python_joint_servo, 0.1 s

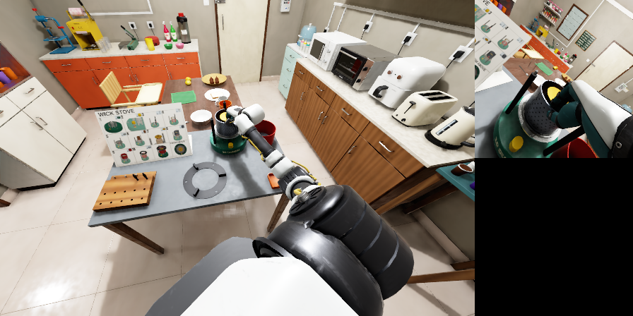R joints 19 37 89 27 -50 13, 589 -480 204, 37 -4 -93, 91 -18 37, 0, tips 16 40 124, 20 55 126, 3 51 125, -13 53 122, -27 50 109. Torso joints 413. Base. Head -41 49. Camera 53 -57 713, 49 -43 -76, -66 -75 0
arm.servo_j([0.340, 0.647, 1.548, 0.468, -0.867, 0.221])
arm.gripper.move(0.000)
arm.move_thumb(0.016, 0.040, 0.124)
arm.move_index(0.020, 0.055, 0.126)
arm.move_middle(0.003, 0.051, 0.125)
arm.move_ring(-0.013, 0.053, 0.122)
arm.move_little(-0.027, 0.050, 0.109)
torso.move(0.413)
base.move(0.000, 0.000, 0.000)
head.move(-0.723, 0.850)

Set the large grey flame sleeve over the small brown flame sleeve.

arm.servo_j([0.340, 0.647, 1.547, 0.468, -0.864, 0.221])
arm.gripper.move(0.006)
arm.move_thumb(0.015, 0.035, 0.124)
arm.move_index(0.020, 0.061, 0.126)
arm.move_middle(0.003, 0.058, 0.125)
arm.move_ring(-0.013, 0.058, 0.121)
arm.move_little(-0.027, 0.058, 0.109)
